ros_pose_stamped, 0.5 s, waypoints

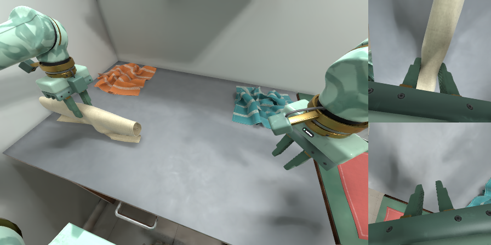R 432 -141 893, 0 0 -100, 77 64 -1, 24. L 433 423 867, -12 0 -99, 99 -1 -12, 32. Base. Head 18 50. Camera 224 24 1189, 61 20 -77, 31 -95 0
right_pose: {position: {x: 0.4321, y: -0.1413, z: 0.8933}, orientation: {x: -0.422, y: -0.907, z: 0.003, w: 0.001}}
right_gripper: {position: 0.0242}
left_pose: {position: {x: 0.4330, y: 0.4230, z: 0.8672}, orientation: {x: -0.709, y: -0.703, z: 0.040, w: 0.042}}
left_gripper: {position: 0.0323}
base: {forward: 0.0000, left: 0.0000, turn_left: 0.000}
head: {pan: 0.316, tilt: 0.872}

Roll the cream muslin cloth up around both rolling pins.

right_pose: {position: {x: 0.4320, y: -0.1414, z: 0.8933}, orientation: {x: -0.422, y: -0.907, z: 0.003, w: 0.001}}
left_pose: {position: {x: 0.3954, y: 0.4252, z: 0.8439}, orientation: {x: -0.704, y: -0.697, z: 0.097, w: 0.097}}
left_gripper: {position: 0.0264}
base: {forward: 0.0002, left: 0.0000, turn_left: 0.000}
